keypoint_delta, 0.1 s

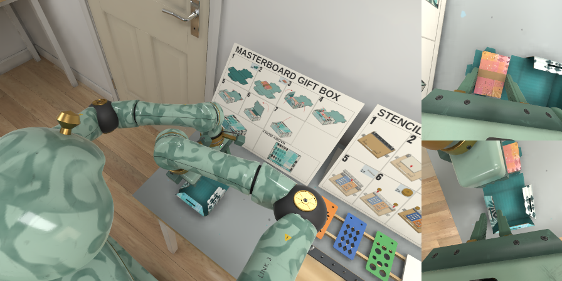R -23 685 348, 17 97 17, 79 -3 -61, 23. L 80 730 413, 29 94 -21, -59 0 -81, 57. Base. Camera 748, 5 82 58, 100 -6 0

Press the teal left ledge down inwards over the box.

R496496506493500502493502502 L500508500506501510492501490 B500500500
